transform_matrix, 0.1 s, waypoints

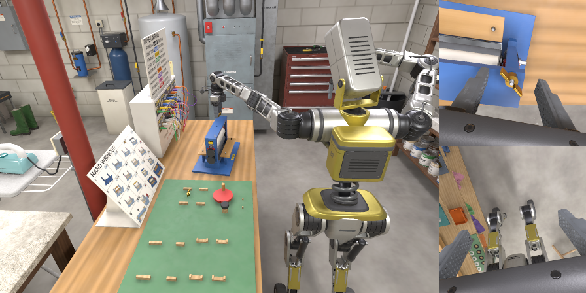R 395 -80 361, 0 0 -100, 0 -100 0, 110. L 521 543 217, 1 1 -100, 97 -23 1, 59. Base. Camera -899 391 833, 86 9 -50, 8 -100 -4
right matrix: 1.000 0.000 0.000 0.395 0.000 -1.000 0.000 -0.080 0.000 0.000 -1.000 0.361; gripper: 0.110
left matrix: 0.225 0.974 0.011 0.521 0.974 -0.226 0.008 0.543 0.010 0.009 -1.000 0.217; gripper: 0.059
base: 0.000 0.000 0.000

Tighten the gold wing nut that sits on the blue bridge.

left matrix: 0.067 0.998 0.010 0.522 0.998 -0.067 0.007 0.542 0.008 0.010 -1.000 0.217
base: 0.000 0.000 -0.001
